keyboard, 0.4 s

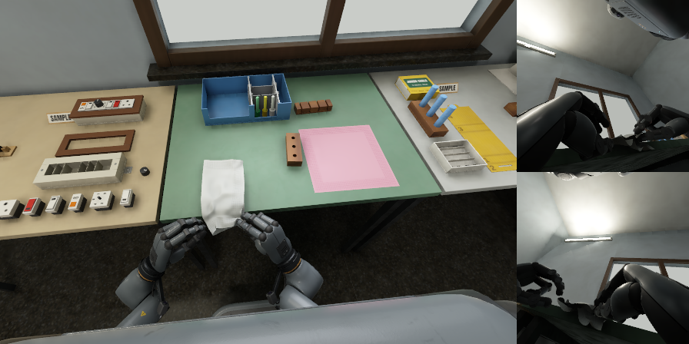R -39 572 234, -76 11 64, -2 -99 15, 0, tips 15 38 125, 24 50 125, 6 50 125, -13 42 60. L -150 576 212, 81 10 58, 3 98 -20, 18, tips 17 -29 124, 25 -64 125, 6 -64 125, -13 -40 67. Base. Camera 1362, 0 83 57, 100 0 0

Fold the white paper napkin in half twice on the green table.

L> d21 f3 w6 x9 thumb 0 -1 0 index 0 -2 0 middle 0 2 0
